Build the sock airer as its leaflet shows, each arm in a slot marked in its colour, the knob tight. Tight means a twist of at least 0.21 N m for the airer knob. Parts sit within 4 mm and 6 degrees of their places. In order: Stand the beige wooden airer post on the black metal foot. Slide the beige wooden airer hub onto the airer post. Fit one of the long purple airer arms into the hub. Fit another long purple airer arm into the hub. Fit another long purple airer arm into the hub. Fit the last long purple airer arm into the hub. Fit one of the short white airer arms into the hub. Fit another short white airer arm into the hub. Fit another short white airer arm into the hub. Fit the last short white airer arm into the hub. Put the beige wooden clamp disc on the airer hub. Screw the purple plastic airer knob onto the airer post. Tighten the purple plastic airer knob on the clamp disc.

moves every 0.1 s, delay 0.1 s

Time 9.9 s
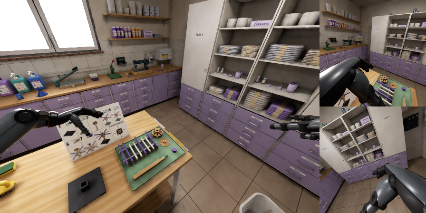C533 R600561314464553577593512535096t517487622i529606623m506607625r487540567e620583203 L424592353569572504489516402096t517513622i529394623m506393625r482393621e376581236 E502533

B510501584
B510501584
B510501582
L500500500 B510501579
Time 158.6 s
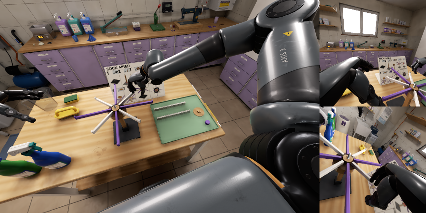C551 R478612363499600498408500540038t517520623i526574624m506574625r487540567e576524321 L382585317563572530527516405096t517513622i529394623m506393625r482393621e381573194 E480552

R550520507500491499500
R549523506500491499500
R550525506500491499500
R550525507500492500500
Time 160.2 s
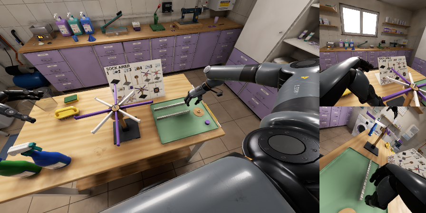C551 R564653374500600499400500490038t517520623i526574624m506574625r487540567e599554311 L382585317563572530527516405096t517513622i529394623m506393625r482393621e381573194 E480552

R536523504500494499500
R525522503500496499500e492527502
R513520502
R505518500500499500500
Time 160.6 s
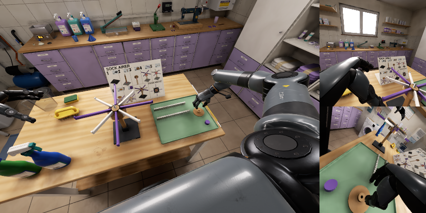C551 R578662375501600499402501483038t517520623i526574624m506574625r487540567e595565312 L382585317563572530527516405096t517513622i529394623m506393625r482393621e381573194 E480552

R501510500
hold
hold
hold
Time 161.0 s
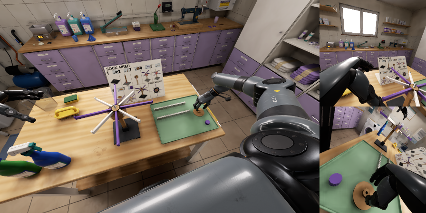C551 R579666375501600499402500482038t517520623i526574624m506574625r487540567e594567313 L382585317563572530527516405096t517513622i529394623m506393625r482393621e381573194 E480552

hold
R500506500501500500500t500501500m500499500
R500512500t500507499i500498500m500497499r500500499
R500515500t500501500i500500501m500499500r500499500
R500514500t500506499i500497500m500497499r500500499
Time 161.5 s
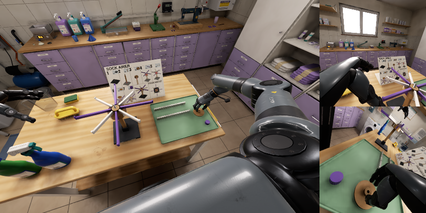C551 R579671375501600500402501482033t517523623i526573625m506572624r487540566e592571314 L382585317563572530527516405096t517513622i529394623m506393625r482393621e381573194 E480552

R500512500t500497500i500499500m500501500r500500501
R500510500t500498501
R500506499i500501500
R500503499
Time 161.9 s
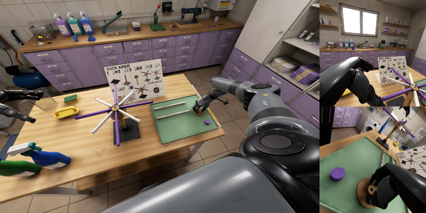C551 R579674375500600500402500482034t517521623i526572624m506573624r487540567e589574314 L382585317563572530527516405096t517513622i529394623m506393625r482393621e381573194 E480552

hold
Rt500499500
Rt500503500i500498500m500498500
Rt500505500i500496500m500496500
hold
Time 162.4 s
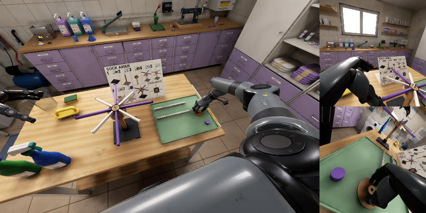C551 R579674375501600500402501482032t516523624i526571624m506571624r487540567e589574314 L382585317563572530527516405096t517513622i529394623m506393625r482393621e381573194 E480552

Rt500505500i500496500m500496501
Rt500505499i500496500m500496500
Rt501505500i500496500m500496500
Rt501505500i500496500m500499500
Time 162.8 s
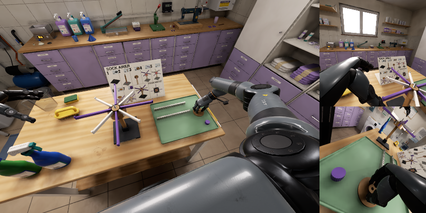C551 R579674375501600500402501482023t516527624i525566624m506567625r487540567e589574314 L382585317563572530527516405096t517513622i529394623m506393625r482393621e381573194 E480552

R500501500i500496500
Rt500506500i500496500
Rt500506500i500501500
Rt500502500i500499500m500499500
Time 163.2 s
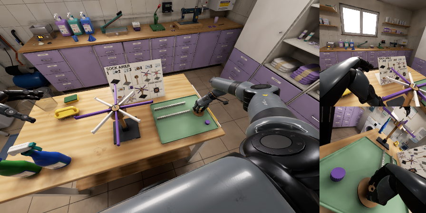C551 R579674375501600500402501482019t517530624i525565625m506567625r487540567e589574315 L382585317563572530527516405096t517513622i529394623m506393625r482393621e381573195 E480552

Rt501507498i500496499m500496499r500500499
Rt501512496i499492498m500493498r500500497
Rt502516494i499490497m500492497
Rr500500497
Rt502516495m500492497r500500497
Rr500500497
Rr500500497
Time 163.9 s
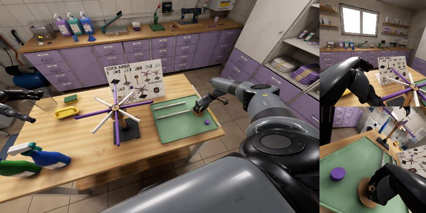C551 R579674375501600500402501482016t517531623i525563624m506565624r487540562e589574314 L382585317563572530527516405096t517513622i529394623m506393625r482393621e381573194 E480552

hold
Rt501516495r500500497
R500499501
R500491501
R499479500r500501498
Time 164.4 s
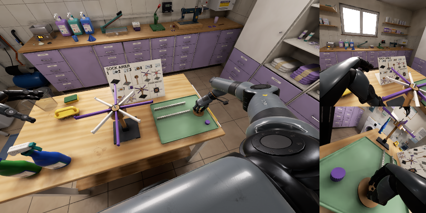C551 R579673375501600500402501482016t516532623i525563624m506565624r487540559e590573314 L382585317563572530527516405096t517513622i529394623m506393625r482393621e381573194 E480552

R494467498
R487459496
R475459493r500502499
R464463490
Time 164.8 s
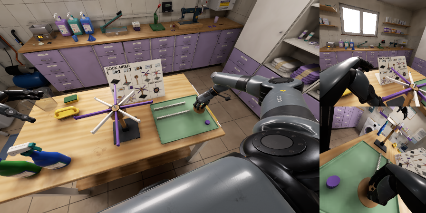C551 R573657374501600500402501482016t516532623i525563624m506565624r487542557e600560310 L382585317563572530527516405096t517513622i529394623m506393625r482393621e381573194 E480552

R459466489500500501500e511470493
R459466489
R459466488
R459466488
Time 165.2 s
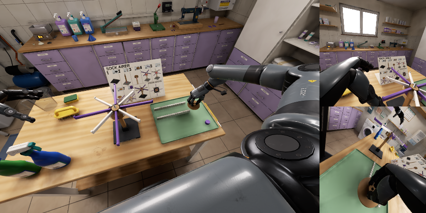C551 R556642369501600501402501482016t516532623i525563624m506565624r486543556e604548306 L382584317563572530527516405096t517513622i529394623m506393625r482393621e381573194 E480552

R459466488
R459466489
R459466489
R459467489
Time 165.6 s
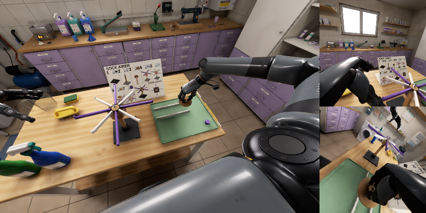C551 R540629365501600501402501482016t516532623i525563624m506565624r486543556e604542305 L382584317563572530527516405096t517513622i529394623m506393625r482393621e381573194 E480552

R459467489e495488504
R459466488e493489506
R459466488t503516495e492492507
R459468488e491494508
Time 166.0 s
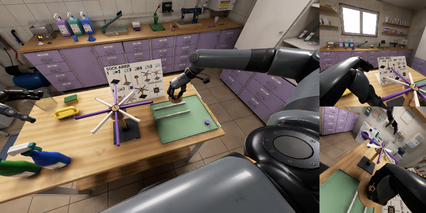C551 R523616360501600500402501482016t516532623i525563624m506565624r486543556e602538307 L382585317563572530527516405096t517513622i529394623m506393625r482393621e381573194 E480552

R457470488e487492511
R456473488e485495513
R454476487e482497515
R452479487e477498518
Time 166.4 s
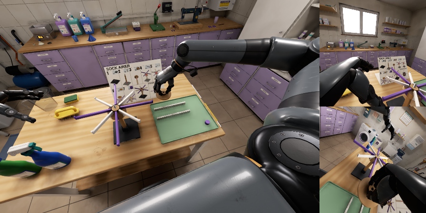C551 R504603355501600500402501482016t517531623i525563624m506565624r486543556e596536313 L382585317563572530527516405096t517513622i529394623m506393625r482393621e381573194 E480552

R451484486e475498518
R450487486e471499519
R449491485500500501500e468500519
R448495485e466501518
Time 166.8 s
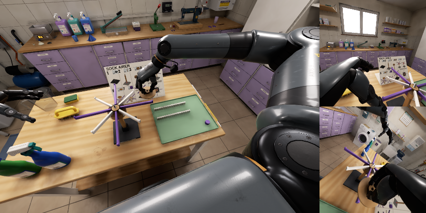C551 R480596349501600500402501482016t517531623i525563624m506565624r486543556e583535321 L382585317563572530527516405096t517513622i529394623m506393625r482393621e381573194 E480552

R448498485e462501517
R449500486e459500515
R449500486e459500512
R452501486e460500509
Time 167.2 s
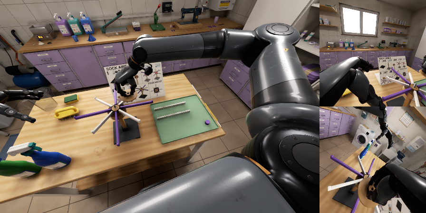C551 R460596343501600500402501482016t517531623i525563624m506565624r486543556e566536327 L382585317563572530527516405096t517513622i529394623m506393625r482393621e381573194 E480552

R461506489
R473510492
R486514496
R496515499
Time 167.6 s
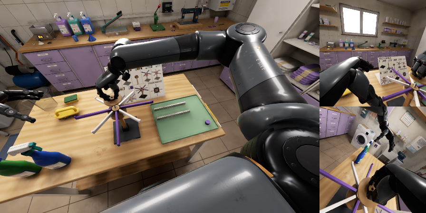C551 R445599339501600500402501482016t517531623i525563624m506565624r486543556e555538330 L382585317563572530527516405096t517513622i529394623m506393625r482393621e382573194 E480552

R501510500
hold
hold
hold
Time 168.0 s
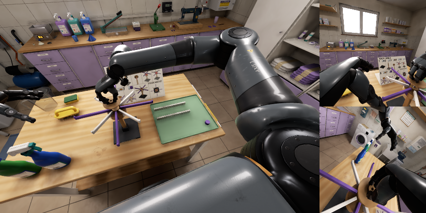C551 R444603339500600500402500482016t517531623i525563624m506565624r486543556e554539330 L382585317563572530527516405096t517513622i529394623m506393625r482393621e381573194 E480552

hold
R502503500499500500500
R504507500498500500500
R503509500
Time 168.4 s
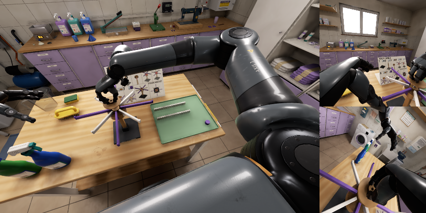C551 R445603339500600499402500482016t517531623i525563624m506565624r486543556e555540330 L382585317563572530527516405096t517513622i529394623m506393625r482393621e381573194 E480552

R501509500
R500507500
R500505500
Ri499491497
